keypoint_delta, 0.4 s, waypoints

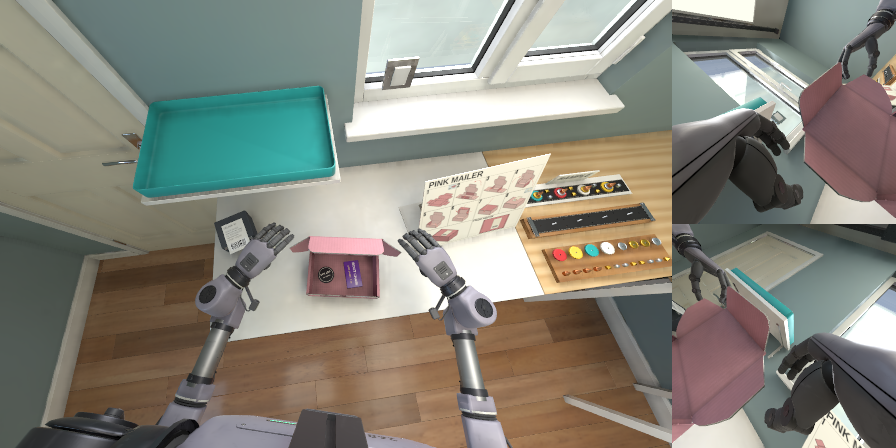R 209 653 181, -33 61 72, -53 -75 40, 50, tips 15 14 124, 23 79 125, 5 79 125, -14 80 122, -35 80 110. L -154 653 197, 39 61 69, -56 75 -35, 50, tips 15 -14 124, 23 -79 125, 5 -80 125, -14 -79 122, -35 -80 110. Base. Head 7 69. Camera 1644, 0 93 36, 100 0 0

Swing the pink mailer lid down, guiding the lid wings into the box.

R499496524481509477515516499t500500500i500500500r499501500l500500500 L502496524515517470489510504t500501500i500500499m500500500r499499500l500500500 B500500500
